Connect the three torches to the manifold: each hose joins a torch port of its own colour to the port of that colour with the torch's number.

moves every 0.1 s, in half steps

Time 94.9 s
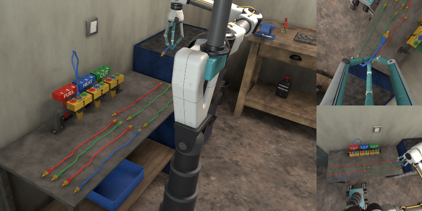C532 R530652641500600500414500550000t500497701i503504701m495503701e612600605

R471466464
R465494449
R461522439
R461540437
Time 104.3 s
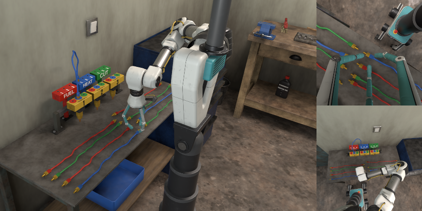C532 R492725554506599510452512413040t500474700i523513700m477514700e539620614

R503526495
R503522495
R501516498
R501512498
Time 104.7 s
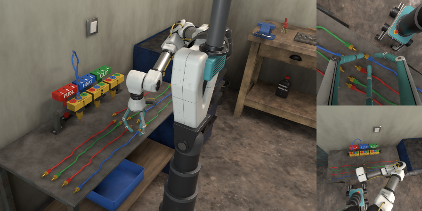C532 R492729553506599510452512413040t500474700i523513700m477514700e539623613

R501508498
R501506496
hold
hold
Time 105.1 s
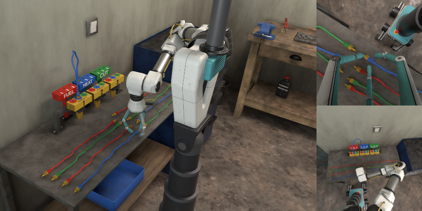C532 R492730554506599510452512413040t500473700i523513700m477514700e538623613

hold
hold
Ri489494500m512493500
hold
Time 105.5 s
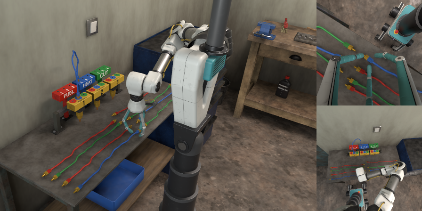C532 R492730553506599510452512413036t500473700i520512700m480512700e538623613

hold
hold
hold
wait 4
R499500494513500493500
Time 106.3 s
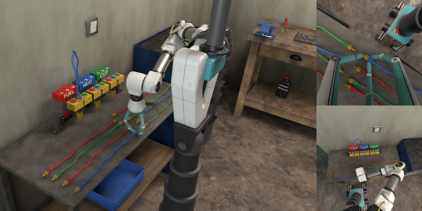C532 R492730553506599510452512413024t500473700i512507700m488507700e538623613

R498498490525500486500
R495498487536500479500
R492498485542500476500i499499499m501499499
R493498487544500475500
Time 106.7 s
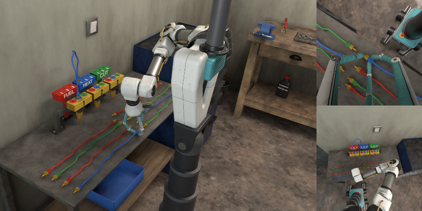C532 R492730553515596526454529416023t500474700i512507700m488507700e524626607

R493498487544500477500i498498499m502499499
R493498487544500477500i497498499m502499499e392524423
R495500487544500477500e399524419
R494500485542500478500i497499499m502500499e399516411
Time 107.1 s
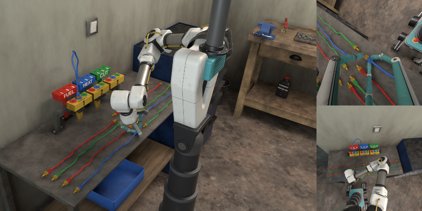C532 R492729553526584547459554426022t500474700i511506699m489506699e506631595

R494502485542500478500i497500499m502501500e400506404
R495502487542500478500i497501500e400496398
R495502489542500476500i497502500m502501501e405494391
R495504489542500476500i498502501e414498385
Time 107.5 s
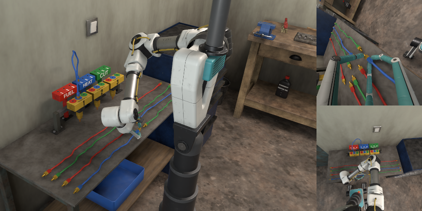C532 R492729553536567565468574441022t500474700i510507700m488507700e490631579

R495504489540500478500e429504387
R496502491529500485500e452506417
hold
hold
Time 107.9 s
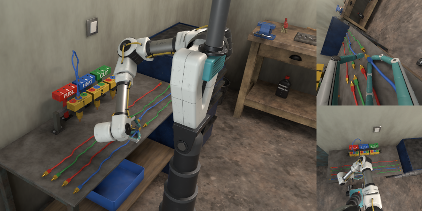C532 R492729552541552575475586455023t500474700i510509701m489508700e481632564

R502498500502500500500
hold
hold
hold
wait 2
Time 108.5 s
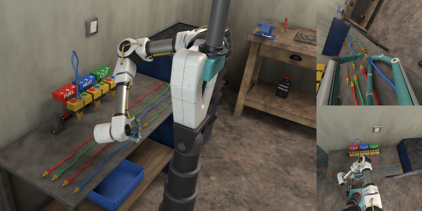C532 R492729552542550576476586456023t500474700i510509701m489508700e481632564

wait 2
Rt500506500i499497499m501498499
R501496498t500511500
Rt500512500
R501498498t500500499i495496498m505497498
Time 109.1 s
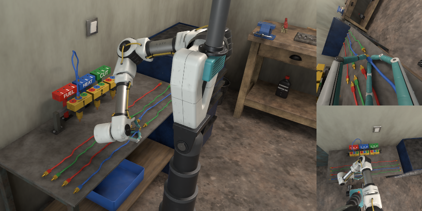C532 R492729552542550576476586456015t500484700i511507700m489506700e481632564

R500498498t500502497i488493495m512493495
Rt500508496i481489492m519489492
R500496498t500513495i479489490m521490491
R501494498i480490491
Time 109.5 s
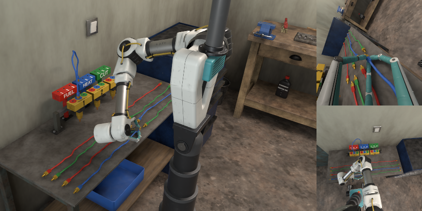C532 R492729552542550576476586456010t500484698i509503699m491503699e481632564

Rt500511496
Rt500509498i479490491m521491491
Rt500508498
Ri479491491
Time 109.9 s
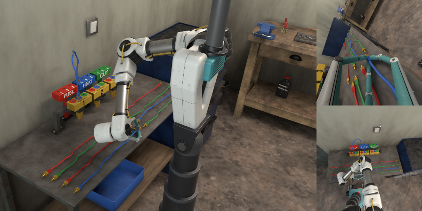C532 R492728552542550576476586456009t500485697i508503699m491503699e481632564

hold
hold
R500482498492498500500t500518493i468485483m532485483
R500462500481496498500t500527488i457479474m543479474
R501434504467494498500t500527488i457478473m543479473
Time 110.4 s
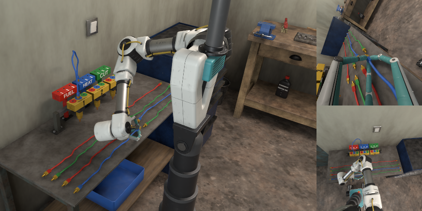C532 R492726552541553574476585453008t500487696i508504699m492503698e481629566

R502410510452490499500t500525490i456477473m544478473
R495392532436486499500i456478472
R489382560424480501500t500522491m544479472
R481386593420476502500i455479472m545479472
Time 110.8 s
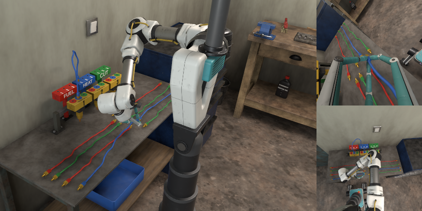C532 R491713556538573557481567428006t500489695i508503699m492503698e491612587

R474398617421474506500
R467410633426474509500
R463420640431474512500e725434603
R459424641433474514500t500521493i455478471m546479472e704450572
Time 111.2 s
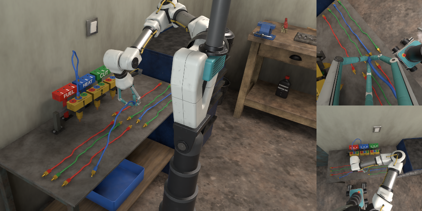C532 R485700573529592526491530405006t500489695i508504699m492504698e525595612

R457424640438474515500
R454422638442474516500
R452422637446474517500
R447426634449476518500i454478471m547479471
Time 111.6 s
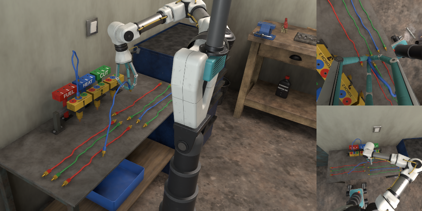C532 R478689594520598497503497400007t500488695i508504699m492504699e548591618

R438432631453478519500
R427446626459480520500e469502497
R417462618465482518500e432508491
R411482603473486515500t500524491i459477473m536473475e404514483
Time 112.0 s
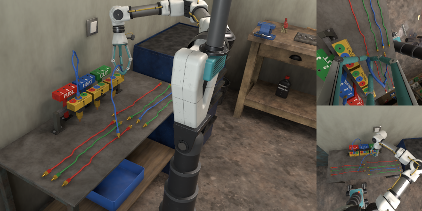C532 R466680613512596475515473405005t500486696i504505698m498507698e547591617

R417500585478490511500e394524477
R436518560
R459530536493496506500t500522492i463480477m534476478
R481526517t500515496i472485484m526481485
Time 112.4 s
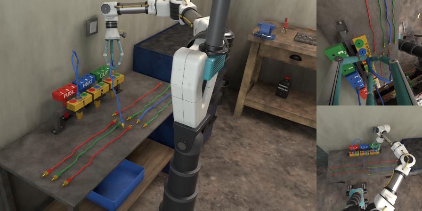C532 R454682624509593466521464409005t500486697i504504698m497506698e532595614

hold
Rt500516495m526482484
Rt500517494i473484485m526482485
hold
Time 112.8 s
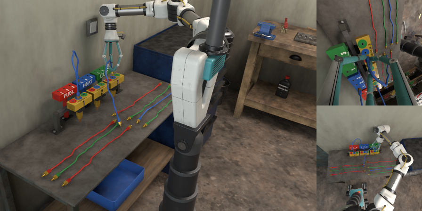C532 R453684625509593466522464409005t500484698i504503698m497505698e531596614

Rm526482484
hold
hold
R501496496
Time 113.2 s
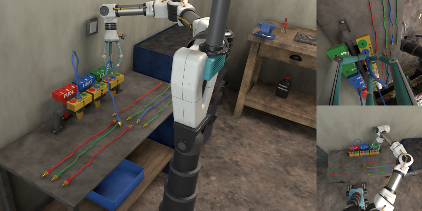C532 R453684625508594466522465409005t500484698i504502698m497505698e531596614

R501494496498500500500
hold
hold
hold
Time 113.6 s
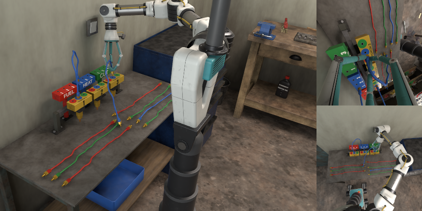C532 R453684625508593465522464409005t500484698i504502698m497505698e531596614

R504496493510502506500
R508496490517502512500
R511494487524502517500
R513496487527502518500
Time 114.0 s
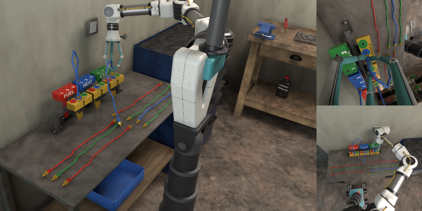C532 R454684625502596474523474406005t500484698i504502698m497505698e537595616

R511500485527502518500
R507504486524502517500
R506508488
R504510491t500517495i472485484
